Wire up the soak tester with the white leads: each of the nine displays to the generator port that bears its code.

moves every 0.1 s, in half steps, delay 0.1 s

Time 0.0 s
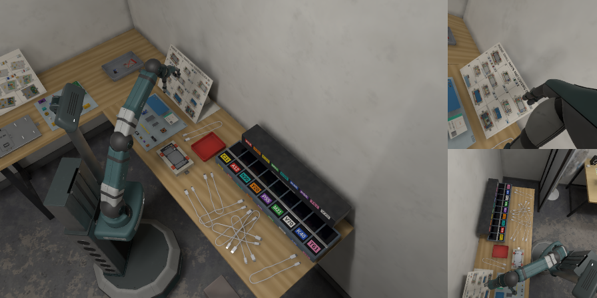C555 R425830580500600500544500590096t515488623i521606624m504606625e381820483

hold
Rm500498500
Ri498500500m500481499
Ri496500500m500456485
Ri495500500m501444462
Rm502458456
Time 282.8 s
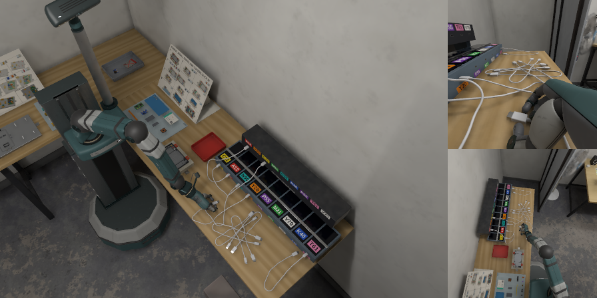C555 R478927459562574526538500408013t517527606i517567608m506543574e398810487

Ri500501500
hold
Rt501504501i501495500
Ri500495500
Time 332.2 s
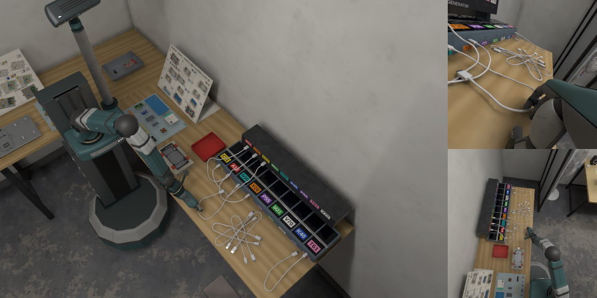C555 R456925457528594520558500419020t517522607i517571608m507543574e391796485

R503464500503506495500
R511464507507510489500
R517472514510512484500
R527484524512516477500
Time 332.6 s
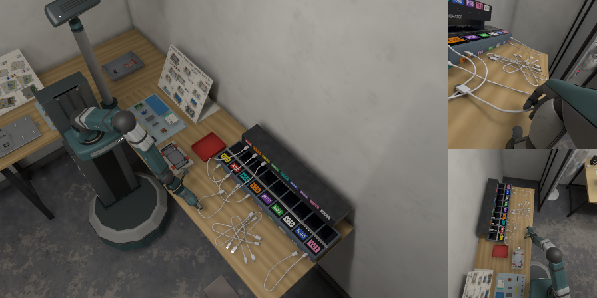C555 R458919458534591522554500416020t517522607i517572608m507543574e390792486

R531492529514516476500
R527496527514514479500
R519496520510510484500
R509498511505506491500
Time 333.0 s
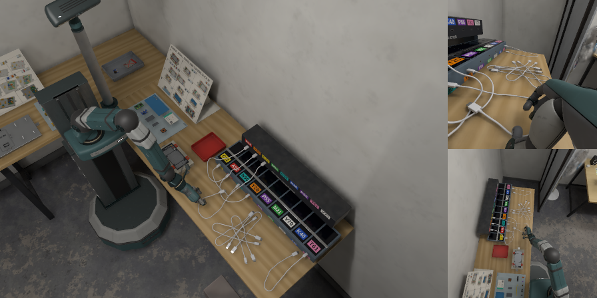C555 R464917463550583525545500411020t517522607i517572608m507543574e392793489

hold
R501500502
hold
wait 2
R510500497500500497500t500502499i500498499
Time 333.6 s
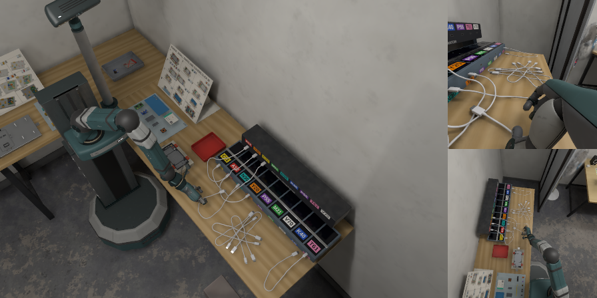C555 R465916464553581526544501410020t517522607i517572608m507543574e393794490

R525502495499500493500t500504499i501496499m500500498
R543506493500500490500t500502500i500499500m500501500
R556514493500500487500t500504499i500497499m500500498
R558524492500500487500t500499501i500501501m500500501
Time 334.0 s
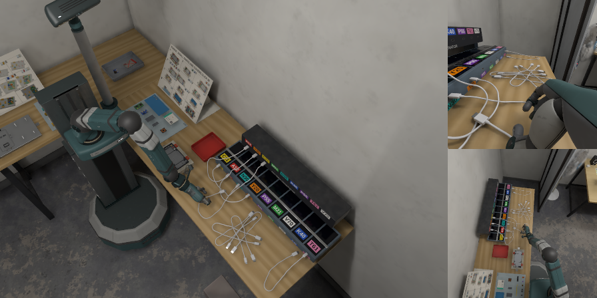C555 R472917463557578525543498410016t517525606i517569607m507544573e394797490

R549532494498500488500
R532536495499500493500
R515534496501500494500t500499500
R503524497
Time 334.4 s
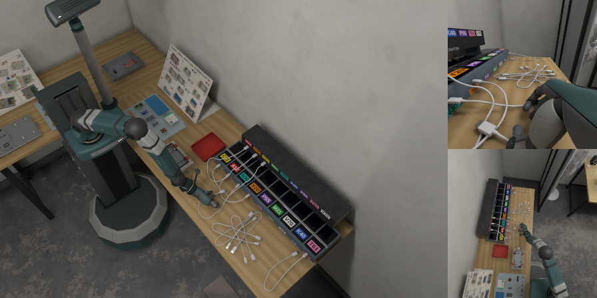C555 R481924462561575525543495410017t517524607i517570608m507543574e399808489

R499514498
R499506498500500500500
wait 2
R500500500
hold
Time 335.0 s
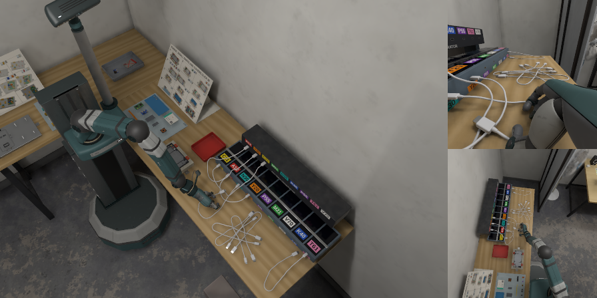C555 R481926462562574525543495410017t517524606i517570608m507543574e400811489

hold
R492502494500502500500t499500500
R483502488
R470500483500504500500
R461500478499506498500
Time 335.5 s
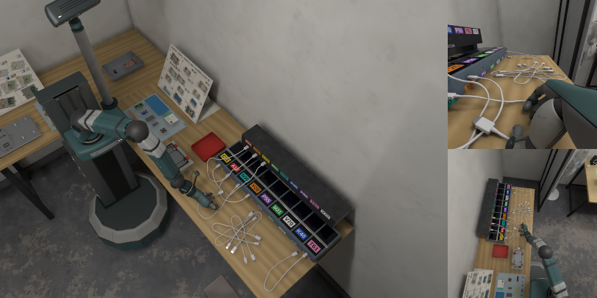C555 R479926461562574524542495409017t518524606i517570608m507543574e399811488

R456500474500508500500
R456500474500508500500
R456502474500508500500
R456502474500508500500
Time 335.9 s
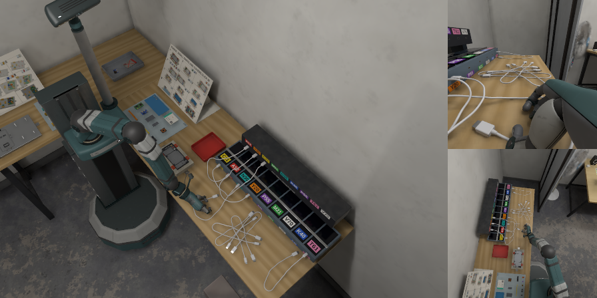C555 R470926455564574521537495407017t517524606i517570608m507543574e397809485

R458502470500508500500
R459500469499508498500t498501500
R459500469500508500500
R462500469500508500500
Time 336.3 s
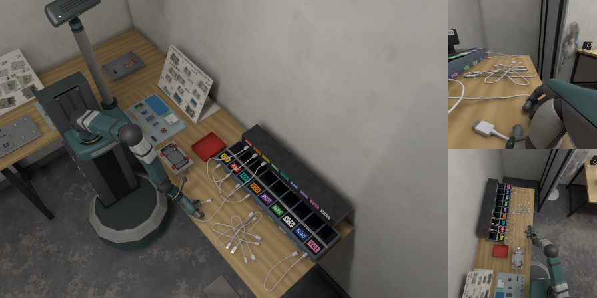C555 R461926449565574517531494405017t517524606i517570608m507543574e394807481

R471496477500506500500
R480488485500504500500
R489472493t499500500
R496460495t501500500
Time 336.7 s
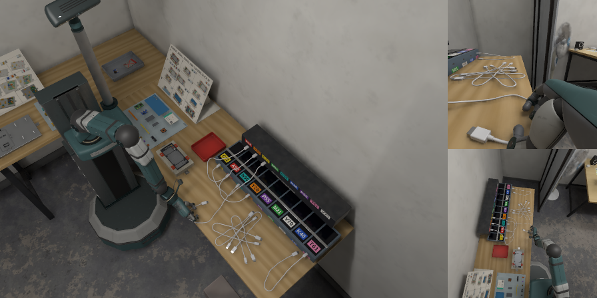C555 R456924445566574514527495404017t516525606i517570608m507543574e391804478

R499460498
R500470500500500500500
R500482500
hold
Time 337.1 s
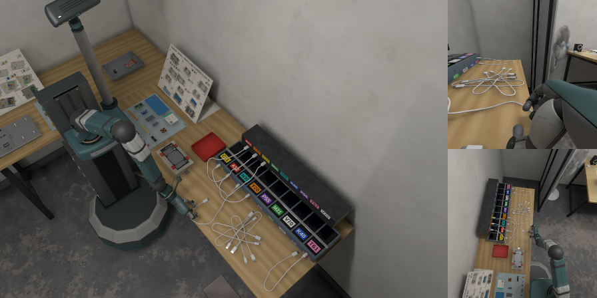C555 R455918445566574514527495404016t517525606i517570608m507543574e389799479

hold
hold
hold
hold
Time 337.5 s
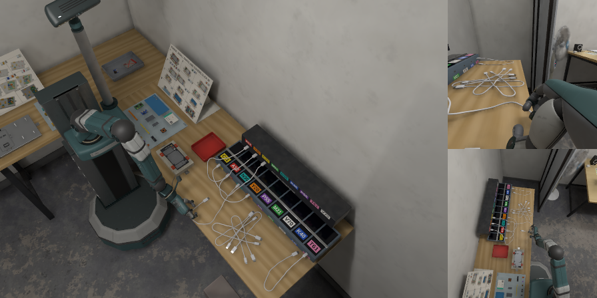C555 R455917445566574514527495404016t517525606i517570608m507543574e389798479

hold
hold
R503500497495496504500t501504500i500495500
R506500495488490507500t501505500
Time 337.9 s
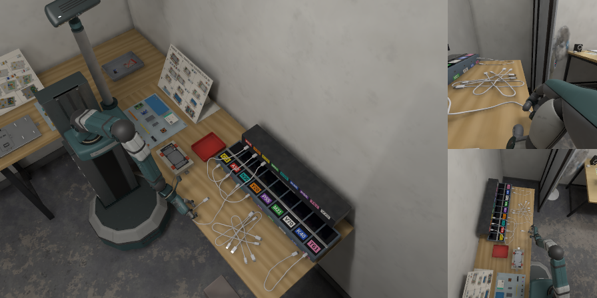C555 R455917445565574514527494404016t517525606i517570608m507543574e389798479

R512498490479482515500i501495500
R517498486469474523500i500497500
R523496481460466530500i500498500
R525496480451458535500
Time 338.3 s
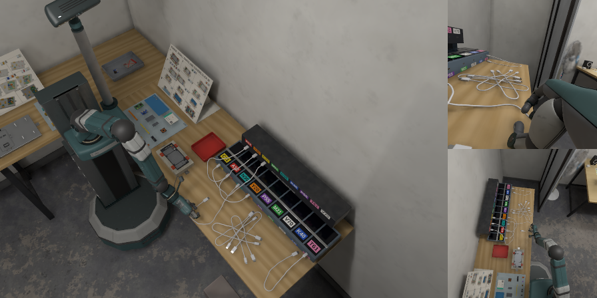C555 R458917442554584509542482411009t518530606i518564608m507543574e389798479

R528496477448454537500t500500499i501497499m500500499
R529496476446452539500t500501500i500499500m499500500
R529496476446452539500
R529498479447452536500i500501500m500500501
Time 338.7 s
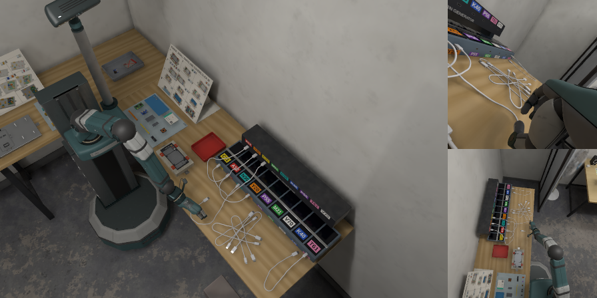C555 R463917436527595485578470445007t518531606i518562608m506543574e389798480

R528500480447452536500i500501500
R528502480447452536500
R529504479447452536500
R526504478448454535500
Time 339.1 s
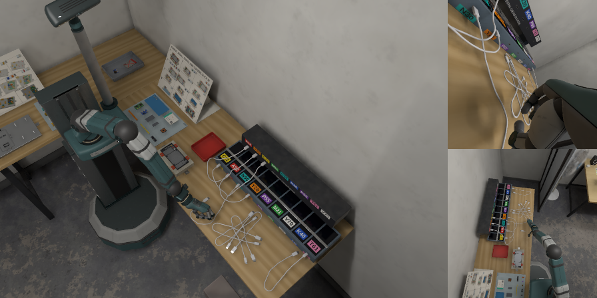C555 R468917431514590460595477481007t518531606i518563608m506543574e391801480

R522506482456458531500
R519506485463466525500
R514506491474476516500
R509504495483484511500
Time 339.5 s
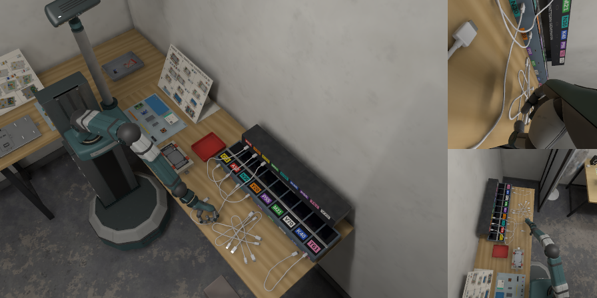C555 R472918427511577438599496512007t518531606i518563608m506543574e393805481

R505500496
hold
hold
hold
R503506495
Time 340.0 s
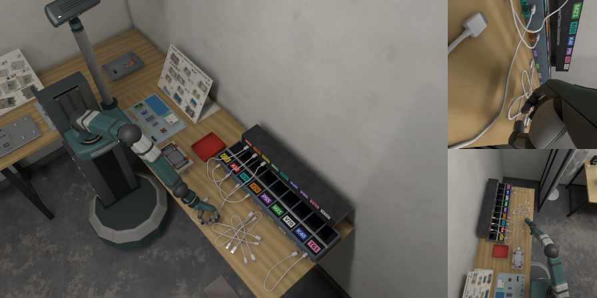C555 R473918426511575434598500517007t518531606i518563608m506543574e394806481

R508512488499500498500
R513522481
R515526477500502500500
R512528483
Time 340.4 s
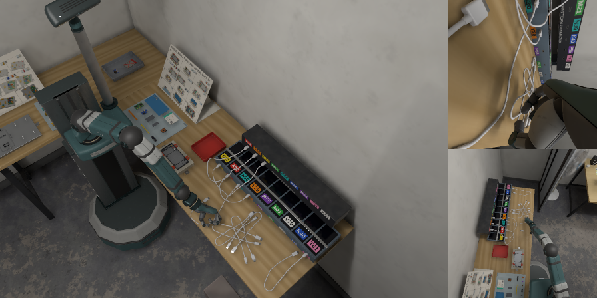C555 R475921423511574434599500517007t518531606i518563608m506543574e394810480

R506526492
R503520497
R500512500
hold
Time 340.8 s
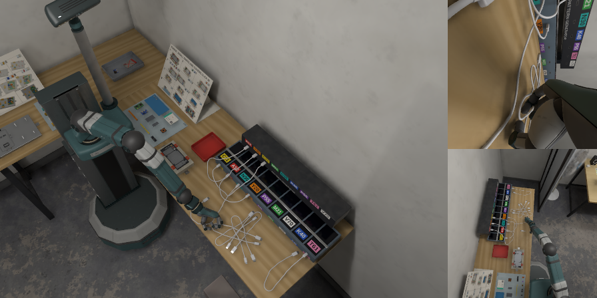C555 R477926421511574434599500516007t518531606i518563608m506543574e395816478

hold
hold
Rt500505500i500495500
hold
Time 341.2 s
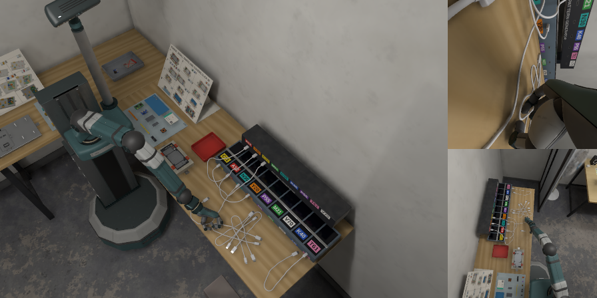C555 R477926421511574434599500516007t517531606i518563608m506543574e395817478

hold
Ri500495500
Ri501495500
Rt500497500i501495500
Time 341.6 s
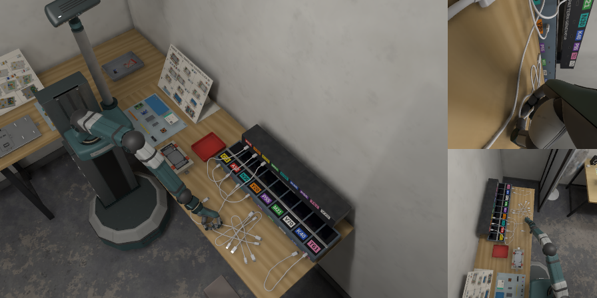C555 R477926421511574434599500516000t517536606i518558608m506543574e395817478

Rt500496500i501495500
R499504498500500500500i500495500
Ri500495499
Ri500496499
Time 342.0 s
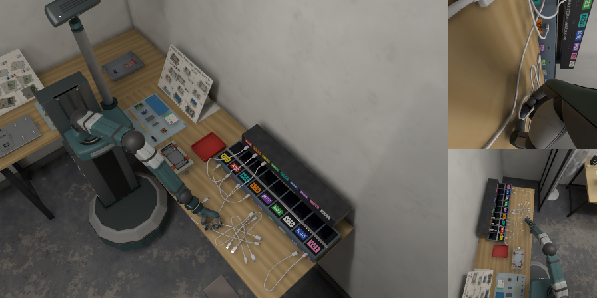C555 R477926421511574434599500516000t517533606i519552608m506543574e395817478

Ri500496499
Rt500501500i500499500
Rt501504499i501498499m500500498
Rt501508497i501495497m500500497
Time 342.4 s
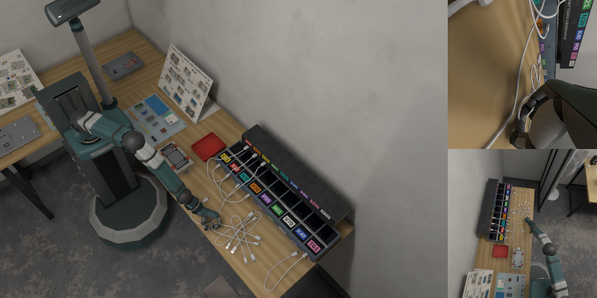C555 R477926421511574434599500516000t517533606i519550607m506543574e395817478

Rt501508497i501494497m500500497
Ri501494497m500500497
R498500501m500500497
R499498498t501507497i502493496m500500497
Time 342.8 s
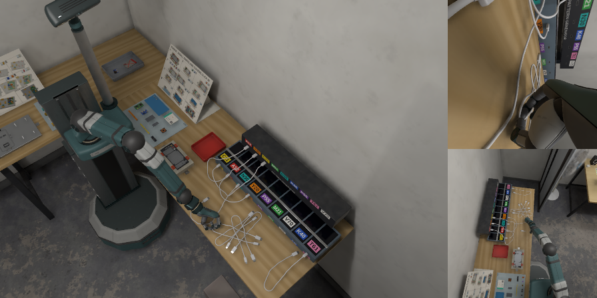C555 R477926421511574434599500516000t518536606i520549607m507543571e395817478

R500490500m500500497
R502478499m500500497
R506466501t500506498i501495497m500500497
R507458499t500504499i501497498m500500497
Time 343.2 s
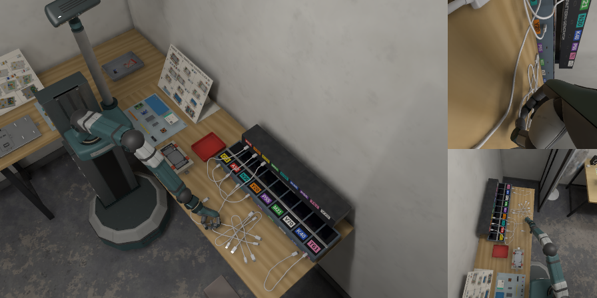C555 R477923421511574434599500516000t518536606i520549607m507543567e395815479

R510448500m500501498
R510438500
R511430501500498500500i500496497
R511426501
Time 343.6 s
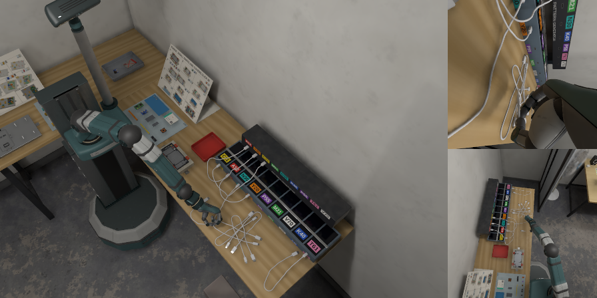C555 R479912421511574434599500517000t518536606i520550608m507544564e394808480

R514424499m500500501
R516428497
R517426496
R520428496500498500500
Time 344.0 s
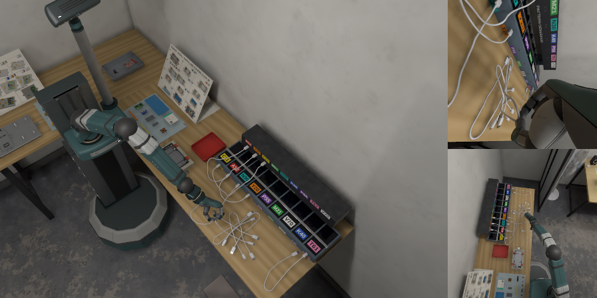C555 R482897421512574434598500518000t517536607i519550608m507544565e391799482

R522426495
R523426494
R522426495
R523426497500498500500
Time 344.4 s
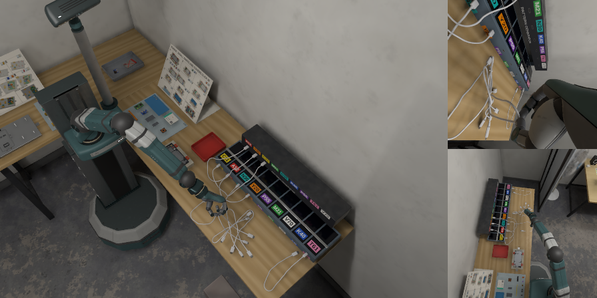C555 R487882420513574434598500518000t517536606i519550608m507544565e389793484

R523428497
R523426494
R523428494
R522428495500498500500
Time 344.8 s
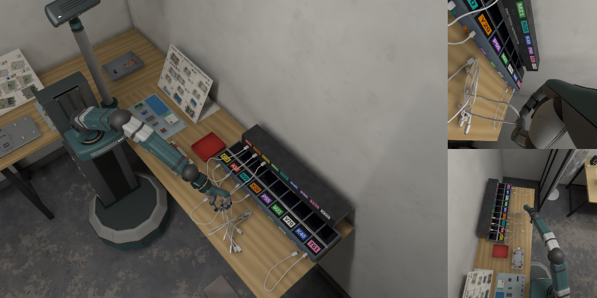C555 R492867419513574434598500519000t517536606i519550608m507544565e387789486

R523426497
R525426495
R522436495t500504498i501495497
R515452496t500505497m500500499
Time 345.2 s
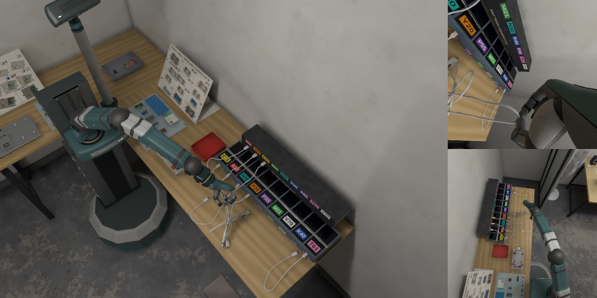C555 R497850418514574434598500520000t517536606i519549608m507544565e388789487

R509470498t501506497i502494496m500501498
Ri502493496
Rt501507496i502493495
R500500500t501508496i502492495
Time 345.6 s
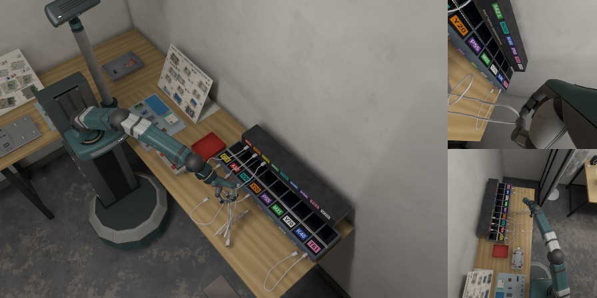C555 R498846418514574435598500520000t518536606i519549608m507545563e388789487

hold
hold
hold
hold
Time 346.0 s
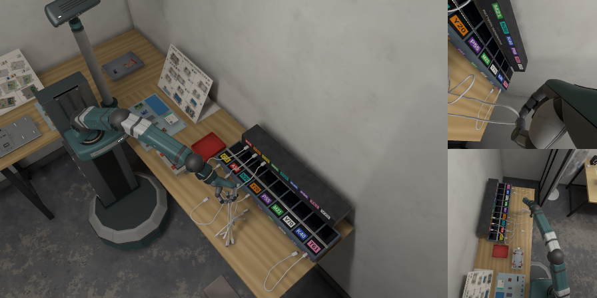C555 R498846418514574434598500520000t518536607i519549608m507545563e388789487

hold
hold
hold
hold
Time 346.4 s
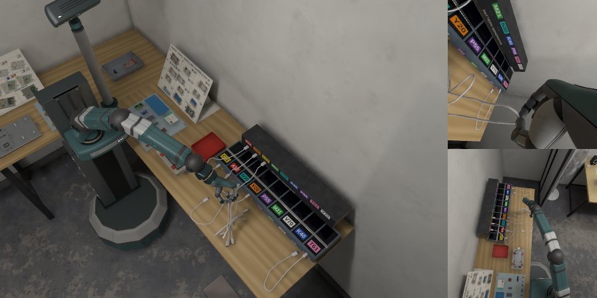C555 R498847418514574434598500520000t518536607i519549608m507545563e388789487

hold
hold
hold
R500504500
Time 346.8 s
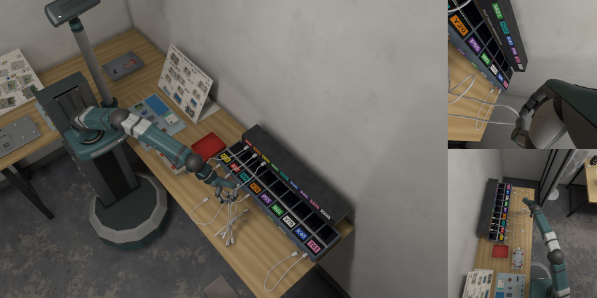C555 R498847418514574434598500520000t518536607i519549608m507545563e388789487

R502508499
R506514498
R509520498
R510526497
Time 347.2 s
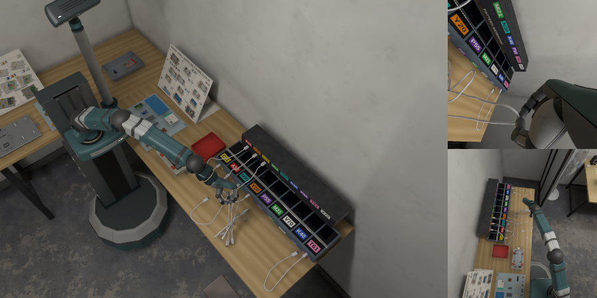C555 R499849418514574435598500520000t518536607i519549608m507545563e388790486

R510526497
R510528497
R512528496t501507496i502493495m500500499
R512530496t500505498i501495497
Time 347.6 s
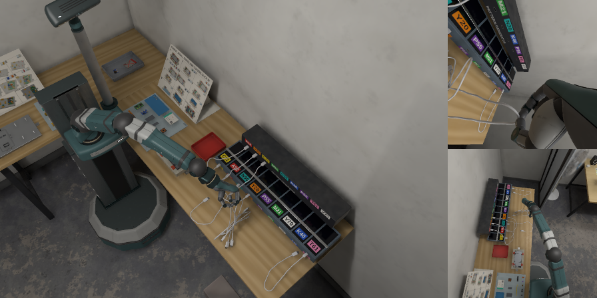C555 R501854417514574435598500520000t518536607i519549608m507545563e391794485

R510528497499498498500t500504498i501496497m500500501
R510526497m500499502
R509522498
R507518499
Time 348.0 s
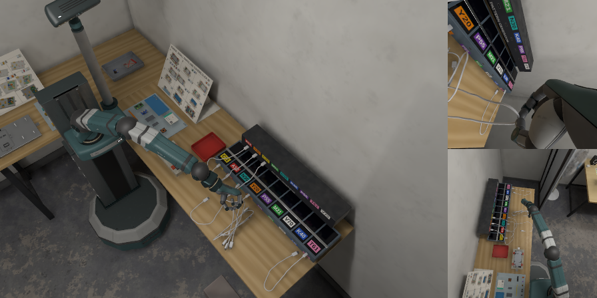C555 R503860416514574434598499521000t517536607i520549608m507545564e393800484

R504510499500500500500
R502504499
Rm500500501
hold
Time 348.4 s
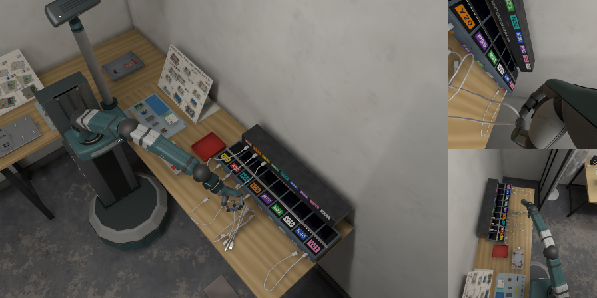C555 R504862416514574434598500521000t518536607i520549608m507544564e394802484

hold
hold
R498500501
R495500504 B502500500
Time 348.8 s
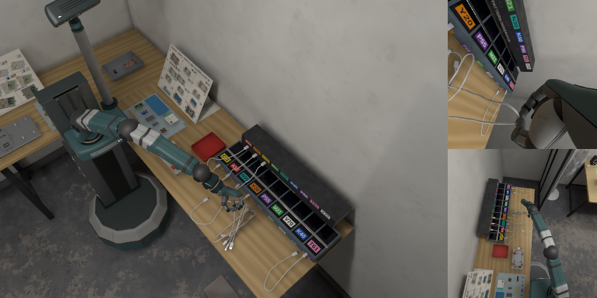C555 R504862416514574434598500521000t518536607i520549608m507544565e394802484

R494500508 B505500500
R490500513 B508500500
R487500516 B511500500
R482498520501500502500 B513500500
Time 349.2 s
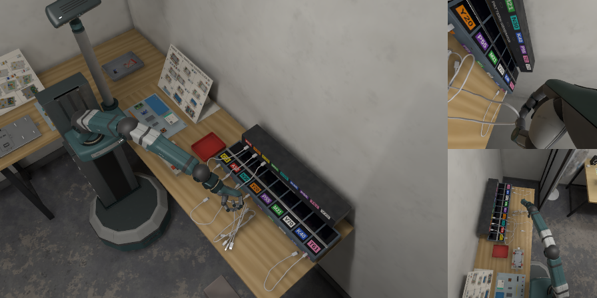C555 R504862416515574434598499521000t518536607i520549608m507544565e394798483

R481500521 B514500500
R482502520 B514500500
R484498518500500500500 B513500500
R487500516 B510500500
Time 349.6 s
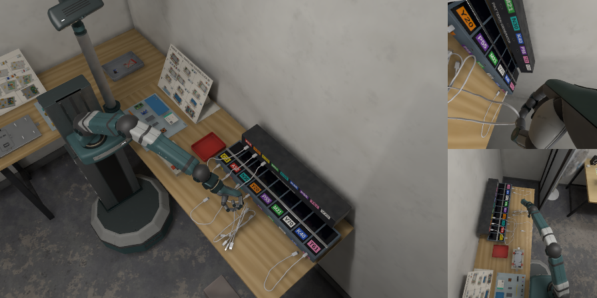C555 R504862416515575435598499522000t518536607i520549608m507544565e395793481

R490500510500500500500 B507500500
R494498505
hold
hold
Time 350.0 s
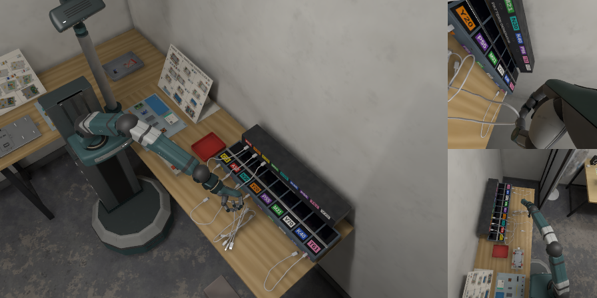C555 R504862416515575435598499522000t518536607i520549608m507544565e396790480

hold
hold
hold
hold
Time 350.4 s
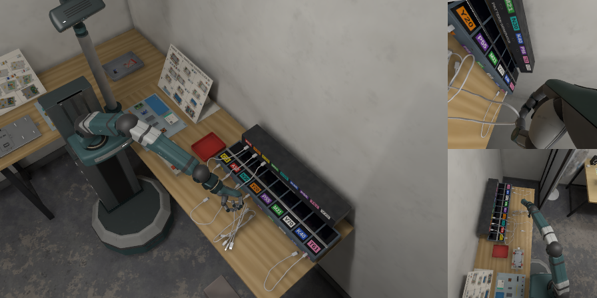C555 R504862416515575435598499522000t518536607i520549608m507544565e396790480

R501500502
R505502506500498500500
R513504513497496500500
R524508527496492498500
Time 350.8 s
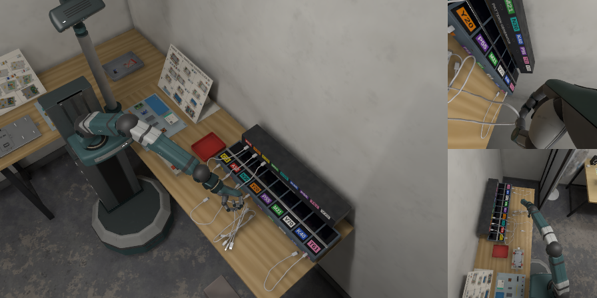C555 R505863417516574435597499523000t518536607i520549608m507544565e396790480

R536512538494490499500
R541514544494488499500
R544516547493488498500
R543516550493486498500
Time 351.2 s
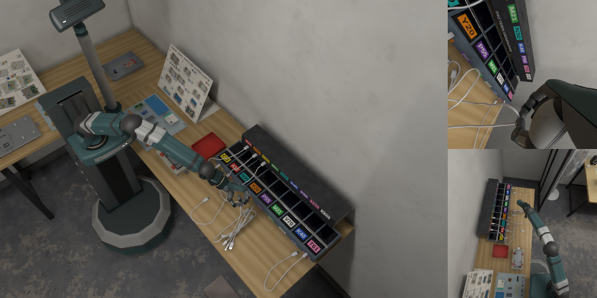C555 R512865424521572434595500530000t518536607i520549608m507544565e399793482

R543518550493486498500
R545520551493488498500
R543522550495488497500
R541520550493488495500
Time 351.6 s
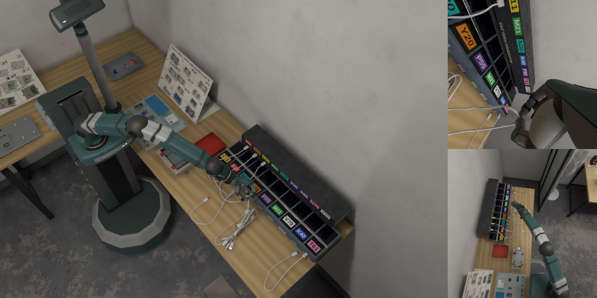C555 R522869434528568433592500539000t518536607i520549608m507544565e403799486

R539520548492488496500
R540522545495488497500
R539524541495490497500
R536526541495490497500
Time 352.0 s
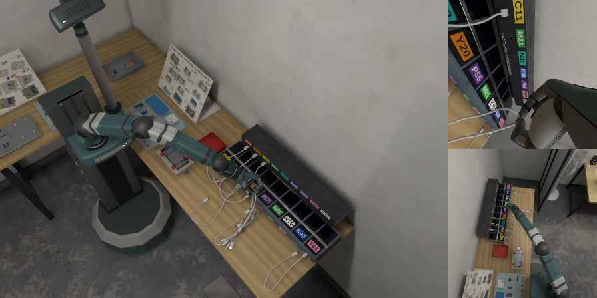C555 R530873443535564432589500546000t518536607i520549608m507544565e408806489

R534524539495490497500
R532522536495492497500
R529520533495492497500
R524518529493492495500
